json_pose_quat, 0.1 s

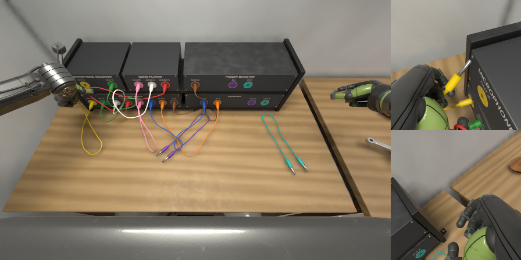R 462 -430 262, 54 52 -66, 56 -81 -18, 14, tips 17 26 106, 17 67 108, 6 43 74, -10 40 66, -22 39 59. L 547 440 159, 50 -15 -85, -1 -98 17, 24, tips 21 -17 106, 17 -69 108, 6 -44 75, -10 -40 66, -22 -40 58. Base. Head 0 58. Camera 90 -1 639, 52 0 -85, 0 -100 0
{"right": {"position": [0.462, -0.430, 0.262], "rotation": [0.196, -0.881, -0.235, -0.361], "gripper": 0.014, "thumb": [0.017, 0.026, 0.106], "index": [0.017, 0.067, 0.108], "middle": [0.006, 0.043, 0.074], "ring": [-0.010, 0.040, 0.066], "little": [-0.022, 0.039, 0.059]}, "left": {"position": [0.547, 0.440, 0.159], "rotation": [0.085, 0.962, 0.020, 0.260], "gripper": 0.024, "thumb": [0.021, -0.017, 0.106], "index": [0.017, -0.069, 0.108], "middle": [0.006, -0.044, 0.075], "ring": [-0.010, -0.040, 0.066], "little": [-0.022, -0.040, 0.058]}, "base": [0.000, 0.000, 0.000], "head": [0.002, 1.017]}

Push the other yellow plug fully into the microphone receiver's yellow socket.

{"right": {"position": [0.462, -0.429, 0.262], "thumb": [0.017, 0.027, 0.107], "middle": [0.006, 0.044, 0.074], "ring": [-0.010, 0.041, 0.066], "little": [-0.021, 0.039, 0.060]}, "left": {"position": [0.551, 0.445, 0.161], "gripper": 0.018, "thumb": [0.020, -0.024, 0.104], "index": [0.018, -0.067, 0.107], "middle": [0.006, -0.044, 0.074]}}
